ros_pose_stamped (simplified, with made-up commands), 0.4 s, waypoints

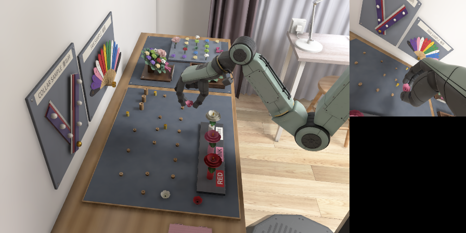R 576 78 173, 9 1 -100, 98 18 10, 22, tips 20 34 149, 31 75 150, 8 76 150, -13 50 69. Base. Camera 205 868 809, 37 -68 -63, -86 -50 4
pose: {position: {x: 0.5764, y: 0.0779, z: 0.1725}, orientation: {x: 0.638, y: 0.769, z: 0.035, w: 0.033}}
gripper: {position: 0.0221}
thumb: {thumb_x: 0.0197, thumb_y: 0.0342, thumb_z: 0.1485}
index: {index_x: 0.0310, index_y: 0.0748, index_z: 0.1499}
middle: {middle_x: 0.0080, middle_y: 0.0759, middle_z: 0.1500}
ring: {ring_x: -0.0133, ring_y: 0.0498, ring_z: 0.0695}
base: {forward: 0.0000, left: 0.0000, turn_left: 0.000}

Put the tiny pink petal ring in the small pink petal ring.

pose: {position: {x: 0.4903, y: 0.1114, z: 0.1646}, orientation: {x: 0.648, y: 0.760, z: 0.042, w: 0.035}}
gripper: {position: 0.0073}
thumb: {thumb_x: 0.0204, thumb_y: 0.0397, thumb_z: 0.1473}
index: {index_x: 0.0302, index_y: 0.0718, index_z: 0.1495}
middle: {middle_x: 0.0079, middle_y: 0.0732, middle_z: 0.1488}
ring: {ring_x: -0.0133, ring_y: 0.0497, ring_z: 0.0703}
base: {forward: 0.0005, left: 0.0000, turn_left: 0.000}
